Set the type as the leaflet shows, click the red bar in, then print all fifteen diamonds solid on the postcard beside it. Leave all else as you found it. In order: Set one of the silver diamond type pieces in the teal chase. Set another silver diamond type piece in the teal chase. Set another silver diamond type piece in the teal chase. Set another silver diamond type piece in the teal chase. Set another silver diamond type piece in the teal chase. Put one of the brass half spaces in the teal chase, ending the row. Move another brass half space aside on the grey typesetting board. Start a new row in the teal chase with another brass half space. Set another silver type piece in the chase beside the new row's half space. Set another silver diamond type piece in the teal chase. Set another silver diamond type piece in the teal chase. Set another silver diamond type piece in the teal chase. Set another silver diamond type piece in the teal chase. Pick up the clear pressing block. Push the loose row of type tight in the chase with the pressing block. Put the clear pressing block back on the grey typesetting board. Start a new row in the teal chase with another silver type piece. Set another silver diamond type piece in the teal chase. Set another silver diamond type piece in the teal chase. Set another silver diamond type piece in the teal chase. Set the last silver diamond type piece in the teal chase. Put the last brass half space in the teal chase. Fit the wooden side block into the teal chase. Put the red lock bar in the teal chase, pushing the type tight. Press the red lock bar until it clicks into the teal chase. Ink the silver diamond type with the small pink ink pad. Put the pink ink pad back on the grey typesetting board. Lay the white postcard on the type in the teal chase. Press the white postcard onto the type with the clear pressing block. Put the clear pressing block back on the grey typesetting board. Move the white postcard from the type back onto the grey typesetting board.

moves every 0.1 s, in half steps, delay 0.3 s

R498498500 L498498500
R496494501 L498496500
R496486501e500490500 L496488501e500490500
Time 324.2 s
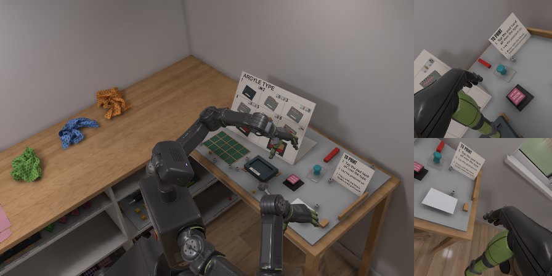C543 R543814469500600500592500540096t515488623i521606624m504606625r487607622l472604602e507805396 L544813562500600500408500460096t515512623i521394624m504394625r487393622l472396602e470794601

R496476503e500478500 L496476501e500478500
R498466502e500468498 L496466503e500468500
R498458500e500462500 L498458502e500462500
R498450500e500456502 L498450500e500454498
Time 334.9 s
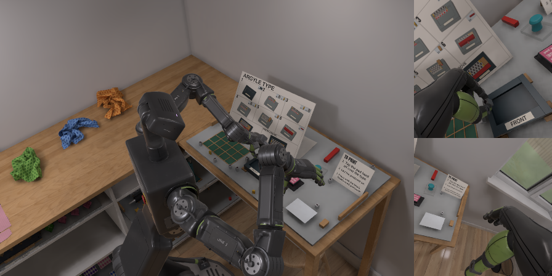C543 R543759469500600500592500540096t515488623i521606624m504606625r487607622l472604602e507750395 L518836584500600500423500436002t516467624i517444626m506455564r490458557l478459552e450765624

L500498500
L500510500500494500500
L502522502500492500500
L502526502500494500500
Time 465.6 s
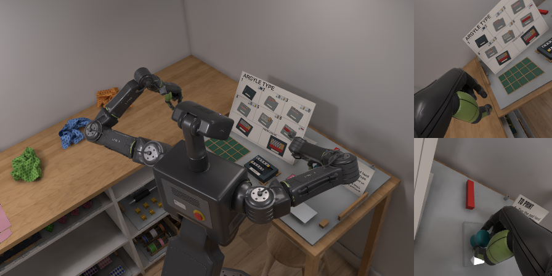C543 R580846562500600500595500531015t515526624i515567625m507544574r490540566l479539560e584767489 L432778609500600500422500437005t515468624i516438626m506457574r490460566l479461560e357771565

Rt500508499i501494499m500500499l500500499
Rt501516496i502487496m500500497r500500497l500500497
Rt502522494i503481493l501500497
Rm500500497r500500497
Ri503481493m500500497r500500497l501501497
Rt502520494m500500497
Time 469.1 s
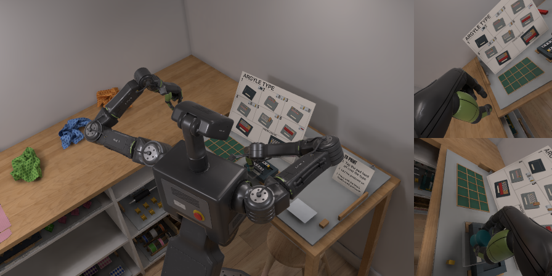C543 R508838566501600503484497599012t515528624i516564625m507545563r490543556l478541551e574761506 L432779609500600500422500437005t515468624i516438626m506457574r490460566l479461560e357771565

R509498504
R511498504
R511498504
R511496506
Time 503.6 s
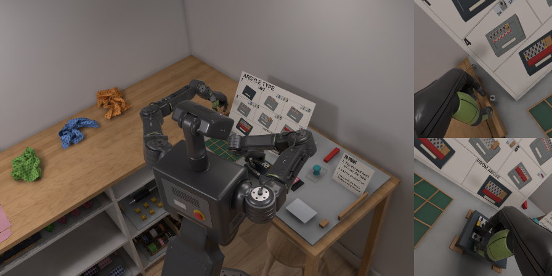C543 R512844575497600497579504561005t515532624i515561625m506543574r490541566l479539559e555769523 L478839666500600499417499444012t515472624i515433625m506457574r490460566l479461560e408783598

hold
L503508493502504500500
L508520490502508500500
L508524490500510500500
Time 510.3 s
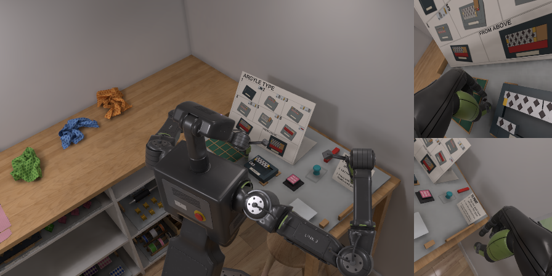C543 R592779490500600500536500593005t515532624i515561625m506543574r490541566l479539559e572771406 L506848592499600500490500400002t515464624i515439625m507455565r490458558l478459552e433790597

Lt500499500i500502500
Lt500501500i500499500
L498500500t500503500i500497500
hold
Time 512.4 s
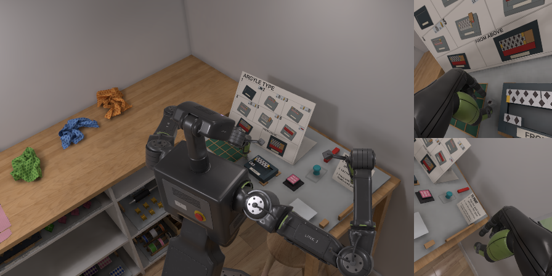C543 R592779490500600500536500593005t515532624i515561625m506543574r490541566l479539559e572771406 L506843592499600500469500405011t515472624i515434626m506456574r490460566l479461560e429786598

L496492501500562498500
L496494501498562500500
L497492505498562500500
L497494505500562498500
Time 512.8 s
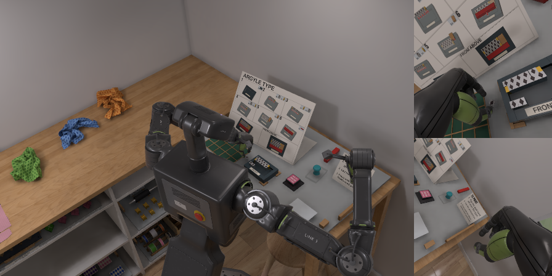C543 R592779490500600500536500593005t515532624i515561625m506543574r490541566l479539559e572771406 L506842593499600501426500433011t515472624i515434626m506456574r490460566l479461560e415780600

L495496505500560498500e480470500
L494498503498556498500
L496496503500550498500
L496500503500544498500
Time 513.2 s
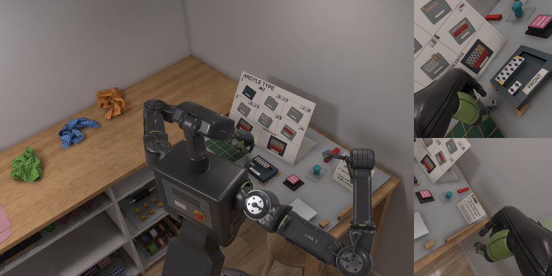C543 R592779490500600500536500593005t515532624i515561625m506543574r490541566l479539559e572771406 L505841593499600501404499472011t515472624i515434626m506456574r490460566l479461560e408775599

L496502501500534500500
L498502500500526500500
L498498498500514500500
L498498498
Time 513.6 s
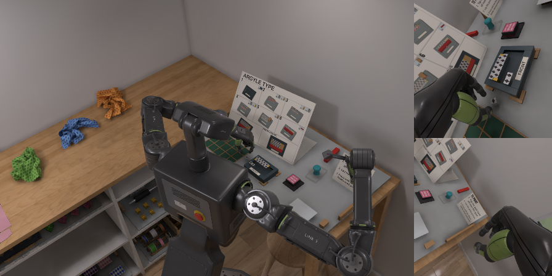C543 R592779490500600500536500593005t515532624i515561625m506543574r490541566l479539559e572771406 L505841594500600500400500504011t515472624i515434626m506456574r490460566l479461560e408772600

hold
hold
hold
hold
L496500499
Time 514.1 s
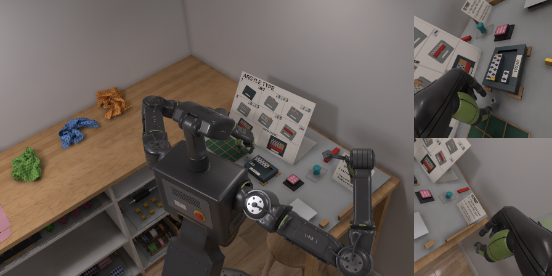C543 R592779490500600500536500593005t515532624i515561625m506543574r490541566l479539559e572771406 L505841594500600500401500510011t515472624i515434626m506456574r490460566l479461560e409772600

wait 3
L503508493500508500500
L506516489500516500500
L504520491500518498500
L500520498500514498500
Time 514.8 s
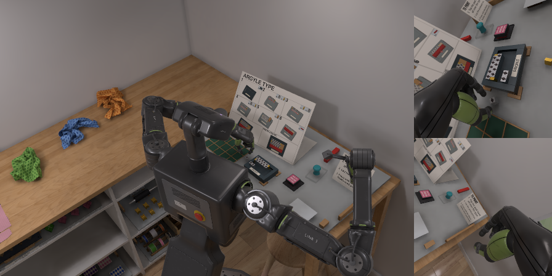C543 R592779490500600500536500593005t515532624i515561625m506543574r490541566l479539559e572771406 L505842594500600500401500511011t515472624i515434626m506456574r490460566l479461560e409773600

L498520498500508500500
L498514498
L496508501
L496504501
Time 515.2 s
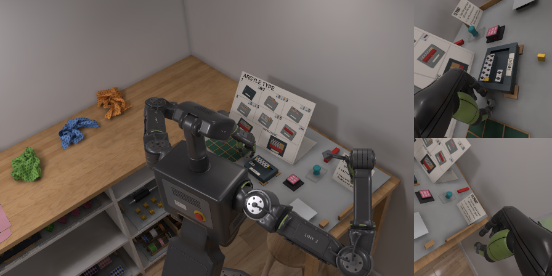C543 R592779490500600500536500593005t515532624i515561625m506543574r490541566l479539559e572771406 L506846593500600500402500521011t515472624i515434626m506456574r490460566l479461560e411775600

hold
hold
Lt500495500i500506500
hold
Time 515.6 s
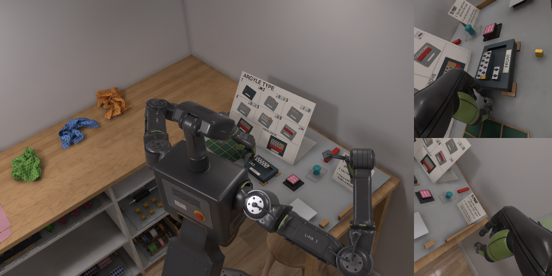C543 R592779490500600500536500593005t515532624i515561625m506543574r490541566l479539559e572771406 L506849593500600500403500522011t515472624i515434626m506456574r490460566l479461560e411776600

Lt500495500i500506500
Lt500495500i501507500
Lt500496500i501506500
Lt500498500i500502499
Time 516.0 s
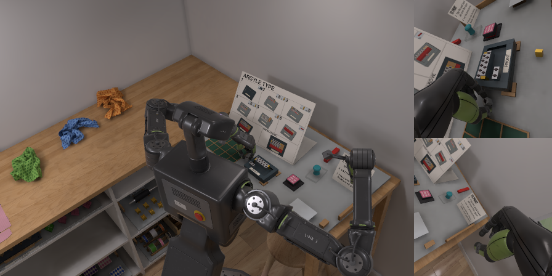C543 R592779490500600500536500593005t515532624i515561625m506543574r490541566l479539559e572771406 L506849593500600500403500522004t515468624i515440626m506457574r490460566l479461560e411776600

Lt501496499i501506498l500500499
Lt501492497i501509496m500500497r500500497l500500497
hold
Lt501491497i502509497m500500497r500500497l501500497
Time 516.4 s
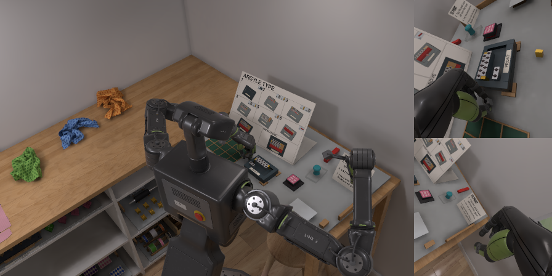C543 R592779490500600500536500593005t515532624i515561625m506543574r490541566l479539559e572771406 L506848592500600500403500522002t515466625i516442626m506456574r490460566l479461560e411776600

Lt500492498i501508498m500500497r500500497l501500497
Lm500500497
Lt501492498m500500497r500500497l500500498
L498496498
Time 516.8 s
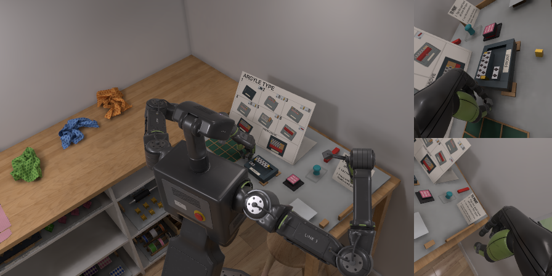C543 R592779490500600500536500593005t515532624i515561625m506543574r490541566l479539559e572771406 L506849593500600500403500522001t515466624i516443626m506456570r490460562l479461556e411776600

L498476498500498500500m500500497r500499498l500499498
L499454496500494500500e498472502
L503444485500476500500e496462503
L509446474500458502500m500499498r499499499l500499499e498472502
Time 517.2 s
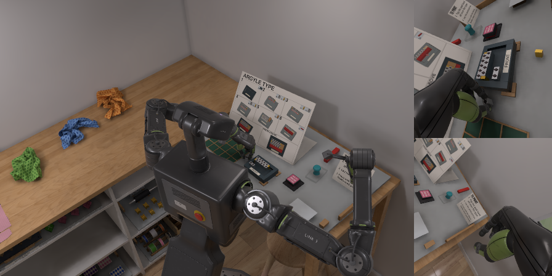C543 R592779490500600500536500593005t515532624i515561625m506543574r490541566l479539559e572771406 L506848592500600500403500522001t515466624i516443626m506456568r490460560l479461554e411776600

L516452463500446502500e511498502
L520456456502442500500e527510503
L522470451502440500500e545516504
L524482451500440500500
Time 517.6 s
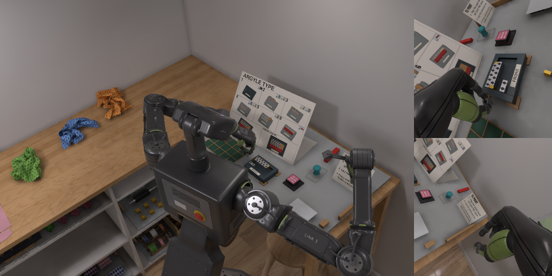C543 R592779490500600500536500593005t515532624i515561625m506543574r490541566l479539559e572772406 L508836587499600500400499495002t515466624i516443626m506455565r490459558l479459552e411770600

L523500457500444498500
L516516465500452500500
L509522474500464500500
L505524483500474500500
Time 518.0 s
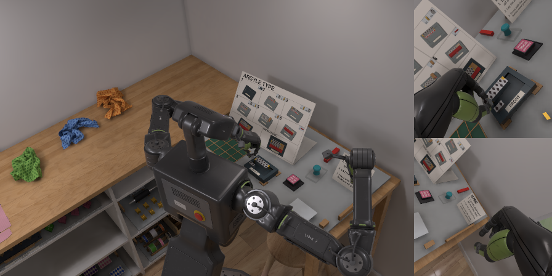C543 R592779490500600500536500593005t515532624i515561625m506543574r490541566l479539559e572771406 L514832577499600500411500454002t515466624i516443626m506455564r490459558l478459552e423775601

L501516492500486500500
hold
hold
L497508496502496500500
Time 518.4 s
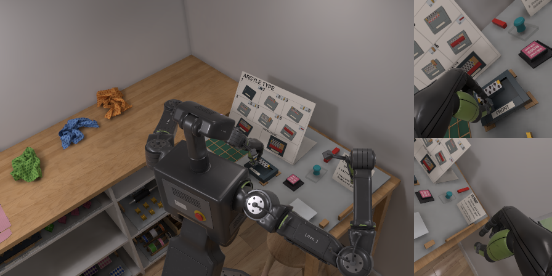C543 R592779490500600500536500593005t515532624i515561625m506543574r490541566l479539559e572771406 L516837573499600500422500437002t515466624i516443626m506455564r490459558l478459552e431780600

L499518496502492500500
L499526496500494500500
L498526498
L494518499e504506497
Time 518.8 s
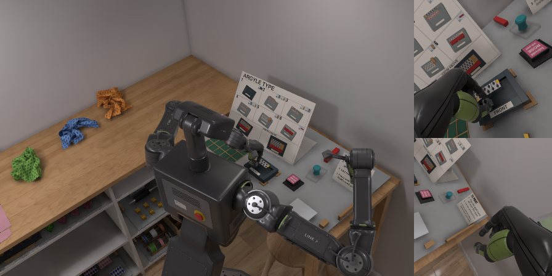C543 R592779490500600500536500593005t515532624i515561625m506543574r490541566l479539559e572771406 L516839573499600501424500435002t515466624i516443626m506455564r490459558l478459552e433782599

L492510499
L492504501
L492502503
hold
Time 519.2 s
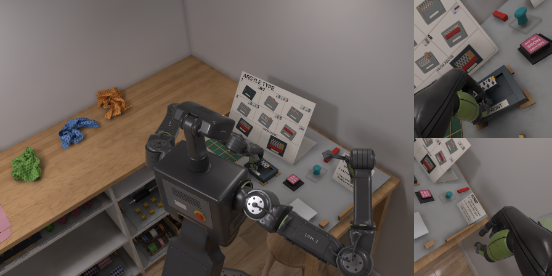C543 R592779490500600500536500593005t515532624i515561625m506543574r490541566l479539559e572771406 L515843573499600501425500434002t515466624i516443626m506455564r490459558l478459552e433784599

Lt501494498i501506498r500499499
Lt500498499i500502499r500499500
Lt500501500i500499500r500501500
Lt500503500i500497500r500501500
Lt500503500i499497500
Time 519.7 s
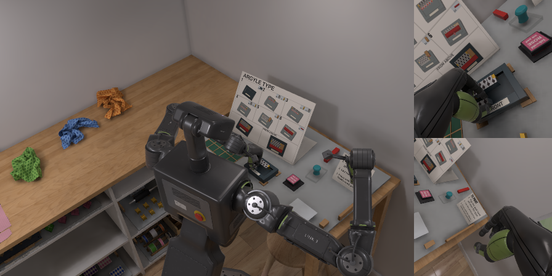C543 R592779490500600500536500593005t515532624i515561625m506543574r490541566l479539559e572771406 L515844573499600501425500434002t515467624i516443626m506455564r490458557l478459552e432784599

hold
hold
Li500499500
hold
hold
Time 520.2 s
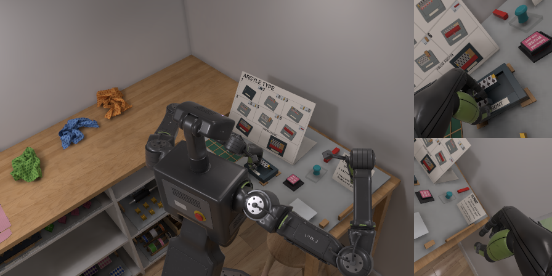C543 R592779490500600500536500593005t515532624i515561625m506543574r490541566l479539559e572771406 L515844573499600501425500434007t515470624i516440626m506455564r490459558l478459552e432784599

L494480501
L485464507500502500500t500505500i499494500m500500502r500500502l500500502
L458464524502510502500t500503500r500500504l500501504
L430472541503520504500m500502505e406464507
L410476553505528503500m500501504l500500503e374456499
L401474559505530503500r500500502l500500502
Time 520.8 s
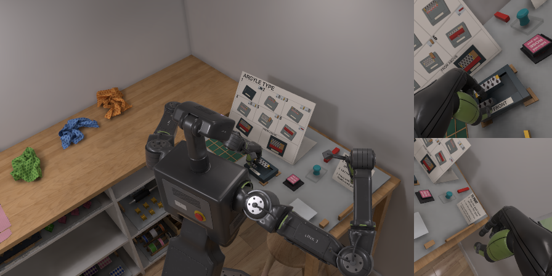C543 R592779490500600500536500593005t515532624i515561625m506543574r490541566l479539559e572771406 L513839574499600501424500435011t515472624i515437626m506455565r490459559l478459553e430782599

L399474559504530501500m500500502r500500502
L401476559504530501500t500499500m500500502r500500502l500500501
L399476559505530503500m500500502r500500502l501500501
L399476561507530503500m500500502r500500502
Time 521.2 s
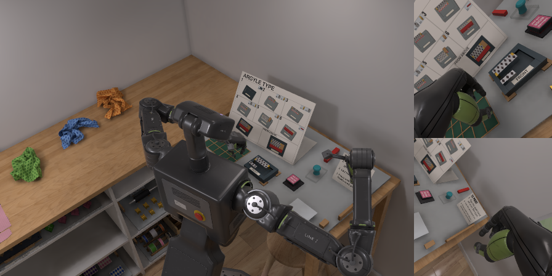C543 R592779490500600500536500593005t515532624i515561625m506543574r490541566l479539559e572771406 L494834587497600505412500452013t515473624i515433626m507456570r490459562l478460557e405773599

L399476561506530501500m500500502
L399478561506530501500m500500502l500501501
L399478561506530501500m500500502r500501501
L399478561506530501500
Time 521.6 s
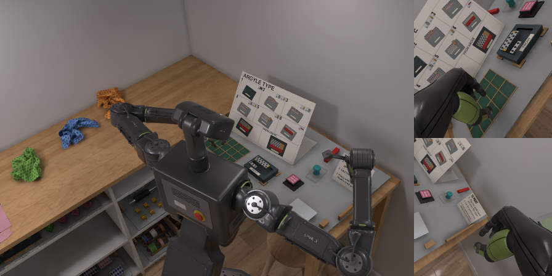C543 R592779490500600500536500593005t515532624i515561625m506543574r490541566l479539559e572771406 L472829600497599510404500472012t515472624i515433626m507457572r490459565l479460558e378768587

L399480561506532501500
L401482561506532501500
L403484558506532501500
L405486558506532499500e491506485
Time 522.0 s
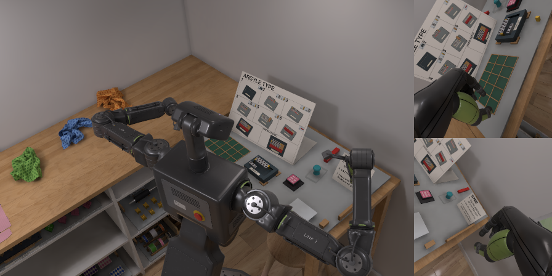C543 R592779490500600500536500593005t515532624i515561625m506543574r490541566l479539559e572771406 L447824615500599516400500496012t515472624i515433626m507457574r490460566l478461559e360767570

L416490552506528499500e497506496
L431492543506522499500e502502502
L462496523e503498504
L487500508502504502500e503500504
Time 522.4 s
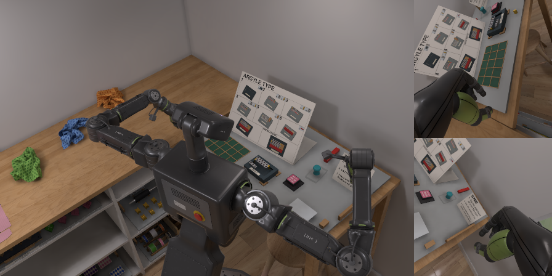C543 R592779490500600500536500593005t515532624i515561625m506543574r490541566l479539559e572771406 L429822626504598519401501515012t515472624i515433626m507457574r490460566l478461559e358767567

L500500500500502502500e502500502
L502498498e500500502
Le502500500
hold
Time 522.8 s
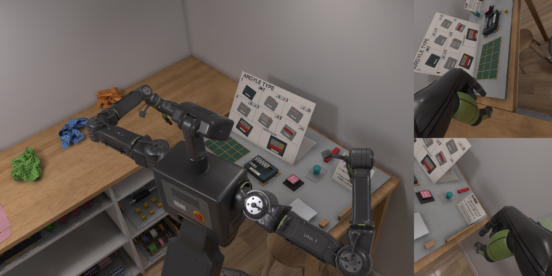C543 R592779490500600500536500593005t515532624i515561625m506543574r490541566l479539559e572772406 L422821631505598521403500523012t515472624i515433626m507457574r490460566l478461559e358767567

B500501499
L500498500 B500506493
B500515482
B500525468
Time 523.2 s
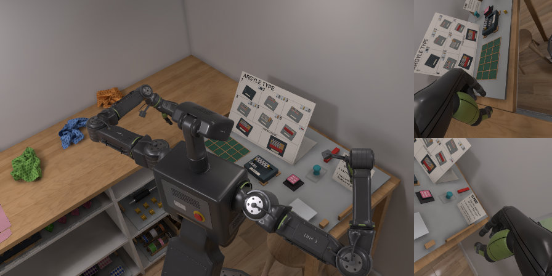C543 R592779490500600500536500593005t515532624i515561625m506543574r490541566l479539559e572772406 L422821631505598520403500523012t515472624i515433626m507457574r490460566l478461559e358767567

B500535456
B500544445
B500552436
B501556431
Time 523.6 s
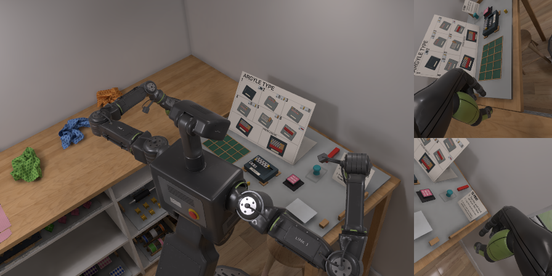C543 R585779484500600500544500590005t515532624i515561625m506543574r490541566l479539559e558771403 L428821639507598520405500532012t515472624i515433626m507457574r490460566l478461559e358767582

B502559427
B502560426
B502559426
B502555431
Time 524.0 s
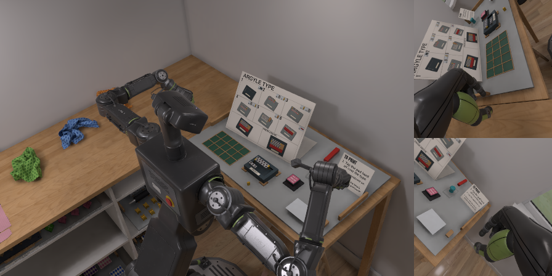C543 R564779475500600500561500579005t515532624i515561625m506543574r490541566l479539559e522772400 L442821658511598518413500550012t515472624i515433626m507457574r490460566l478461559e362767616

B501550437
B500543446
B500535456
B500525468
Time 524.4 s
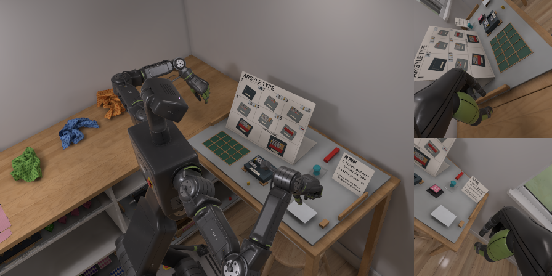C543 R542779470500600500576500565005t515532624i515561625m506543574r490541566l479539559e485772405 L460822674514598515426500567012t515472624i515433626m507457574r490460566l478461559e374767649

B500514482
B502506494
B511508500
B524515501
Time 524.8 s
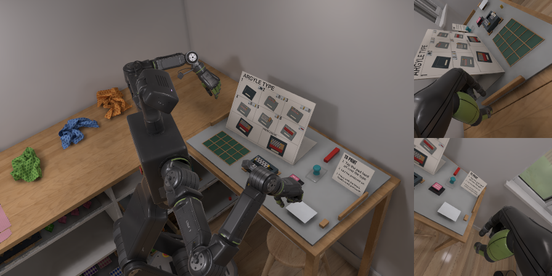C543 R531779469500600499582500557005t515532624i515561625m506543574r490541566l479539559e468772409 L471822681516598514433500574012t515472624i515433626m507457574r490460566l478461559e382767664

B534522500
B537524500
B531521500
B519513500
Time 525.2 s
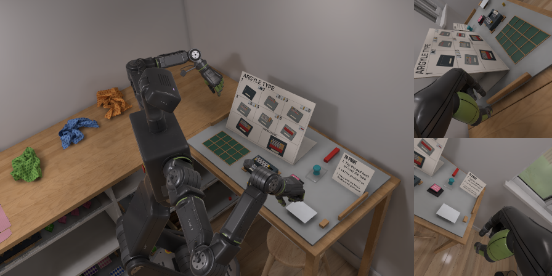C543 R537779474500600500582499557005t515532624i515561625m506543574r490541566l479539559e475771418 L477820687516598515433500574012t515472624i515433626m507457574r490460566l478461559e389767672

hold
hold
hold
hold
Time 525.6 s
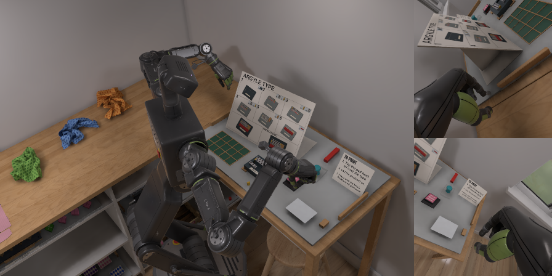C543 R546779487500600499582501557005t515532624i515561625m506543574r490541566l479539559e480772427 L485823699515598513433500574012t515472624i515433626m507457574r490460566l478461559e395767681

hold
hold
hold
hold
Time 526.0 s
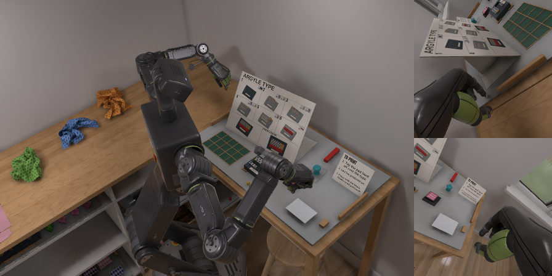C543 R543779483500600500582500557005t515532624i515561625m506543574r490541566l479539559e480772426 L483821695516598514433500574012t515472624i515433626m507457574r490460566l478461559e395767680

hold
hold
L518504499500508500500
L538514499498514502500
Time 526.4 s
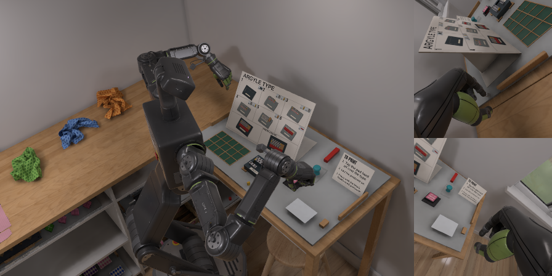C543 R544779485500600500582500557005t515532624i515561625m506543574r490541566l479539559e481772426 L484821697516598514433500574012t515472624i515433626m507457574r490460566l478461559e395767680

L555526498497522505500
L562538497497526505500
L570546495498528502500
L570550495499530504500
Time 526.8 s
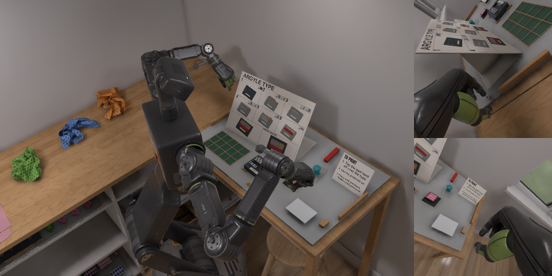C543 R544779485500600500582500557005t515532624i515561625m506543574r490541566l479539559e481772426 L491824696515598511440500580012t515472624i515433626m507457574r490460566l478461559e404767683

L562546497499528504500
L552540497498522502500
L540532497500518502500
L528524497500514502500
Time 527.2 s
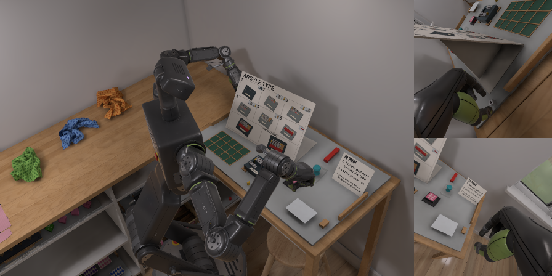C543 R545779485500600500582500557005t515532624i515561625m506543574r490541566l479539559e481772426 L505835695514599506459500591012t515472624i515433626m507457574r490460566l478461559e427770685

L514510497
hold
hold
hold
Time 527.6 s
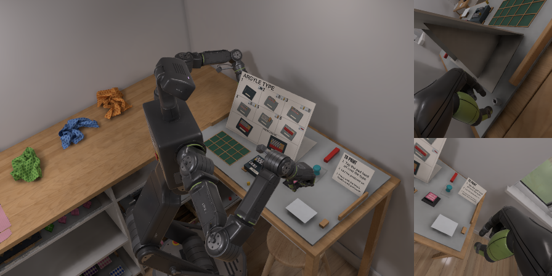C543 R545779485500600500582500557005t515532624i515561625m506543574r490541566l479539559e481772426 L512841695513599504468500595012t515472624i515433626m507457574r490460566l478461559e439774684

L498498500
hold
L500498500
hold
hold
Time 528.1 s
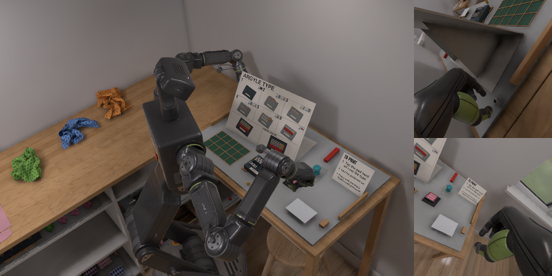C543 R544779485500600500582500557005t515532624i515561625m506543574r490541566l479539559e481772426 L512841695513599504468500595012t515472624i515433626m507457574r490460566l478461559e439774684

hold
L491508496500496500500
L484518493500494500500
L487522496500494500500
L494522499500494500500e498502500
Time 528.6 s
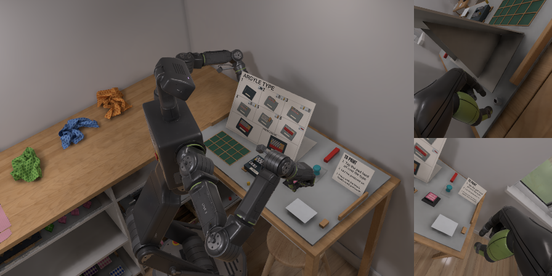C543 R544779485500600500582500557005t515532624i515561625m506543574r490541566l479539559e481772426 L512841695513599504468500595012t515472624i515433626m507457574r490460566l478461559e438774684

L498520498
L500514498
L498508498
L498502500
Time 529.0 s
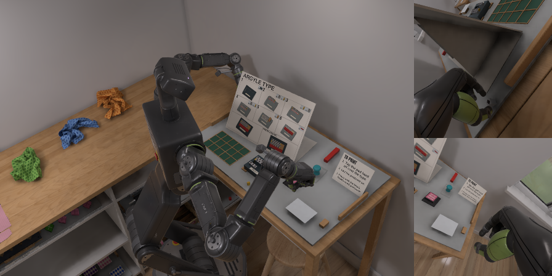C543 R544779485500600500582500557005t515532624i515561625m506543574r490541566l479539559e481772426 L510846694513599505464500593012t515472624i515433626m507457574r490460566l478461559e437775684

L498500500
hold
hold
Lt500495500i501507500
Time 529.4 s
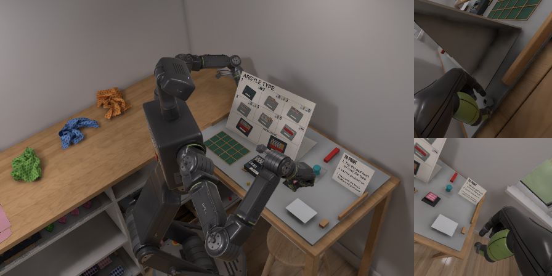C543 R545779485500600500582500557005t515532624i515561625m506543574r490541566l479539559e481772426 L510848694513599505464500593012t515472624i515433626m507457574r490460566l478461559e437775684

hold
Li501507499
Lt500496500i500507499
Lt500496500i500506500
Lt501500500i500501500
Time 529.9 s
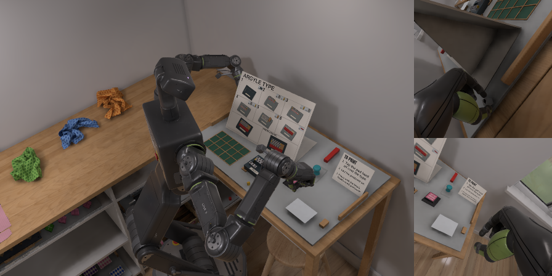C543 R545779485500600500582500557005t515532624i515561625m506543574r490541566l479539559e481772426 L510848694513599505464500593006t515469624i516438626m507457574r490460566l478461559e437775684

Lt501496498i501504498m500500499r500500499
Lt501493498i501507497m500500497r500500497l501500497
Lt500493498i501506498
Lt500493498i501507498m500500497r500500497
